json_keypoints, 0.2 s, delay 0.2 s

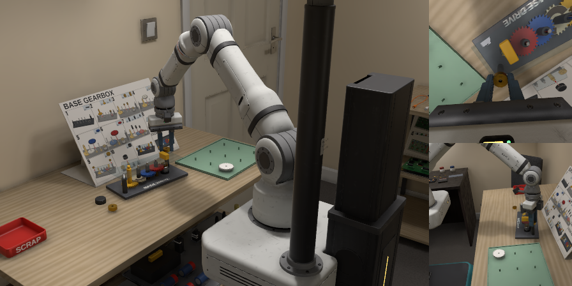R 652 -215 847, 0 0 -100, 58 82 0, 25. Base. Camera -466 941 1511, 57 -73 -37, -79 -61 0
{"arm": {"points": [652.2, -215.1, 967.4, 639.2, -233.8, 847.4, 665.2, -197.0, 847.3]}, "base": [0.0, 0.0, 0.000]}

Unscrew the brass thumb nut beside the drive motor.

{"arm": {"points": [651.8, -214.3, 967.1, 635.9, -237.2, 847.1, 667.6, -192.1, 847.0]}, "base": [0.2, 0.0, 0.000]}
